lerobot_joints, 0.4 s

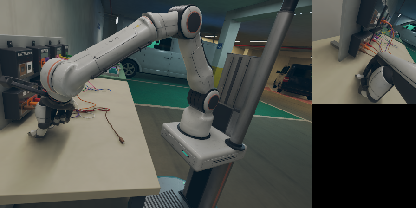R joints -6 33 93 151 -71 -27, 706 -82 858, 23 -5 -97, -9 -100 3, 0, tips 24 52 153, 26 79 156, 9 61 101, -14 57 90, -30 56 81. Torso joints 448. Base. Camera 647 534 1210, -50 -80 -31, -86 47 18
{"j1.pos": -6.4, "j2.pos": 32.9, "j3.pos": 93.4, "j4.pos": 150.9, "j5.pos": -70.8, "j6.pos": -26.8, "grip.pos": 0, "thumb_x.pos": 24.4, "thumb_y.pos": 52.0, "thumb_z.pos": 153.4, "index_x.pos": 26.0, "index_y.pos": 78.8, "index_z.pos": 156.0, "middle_x.pos": 9.2, "middle_y.pos": 61.0, "middle_z.pos": 100.8, "ring_x.pos": -13.8, "ring_y.pos": 57.3, "ring_z.pos": 89.8, "little_x.pos": -30.1, "little_y.pos": 56.4, "little_z.pos": 80.7, "t1.pos": 447.6, "forward.pos": 0.0, "left.pos": 0.0, "turn_left.pos": 0.0}

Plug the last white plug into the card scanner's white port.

{"j1.pos": -6.5, "j2.pos": 32.5, "j3.pos": 93.3, "j4.pos": 151.2, "j5.pos": -71.2, "j6.pos": -27.1, "grip.pos": 0, "thumb_x.pos": 26.6, "thumb_y.pos": 69.9, "thumb_z.pos": 145.5, "index_x.pos": 29.5, "index_y.pos": 60.8, "index_z.pos": 146.2, "middle_x.pos": 9.2, "middle_y.pos": 61.4, "middle_z.pos": 93.5, "ring_x.pos": -13.7, "ring_y.pos": 58.5, "ring_z.pos": 83.1, "little_x.pos": -29.8, "little_y.pos": 58.1, "little_z.pos": 75.3, "t1.pos": 447.6, "forward.pos": 0.0, "left.pos": 0.0, "turn_left.pos": 0.0}
